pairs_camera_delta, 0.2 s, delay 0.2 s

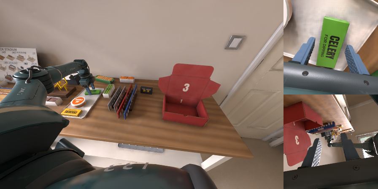R 466 129 273, -81 20 55, -35 60 -72, 40. L -388 -30 734, 1 77 64, -6 -64 77, 63. Base. Head 27 40. Camera 478, 0 -77 -64

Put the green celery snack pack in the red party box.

R: position x=+0 y=+0 z=+0 | L: position x=+1 y=+4 z=+3 rotation rx=+0.1 ry=+0.0 rz=+0.0 grip=-3
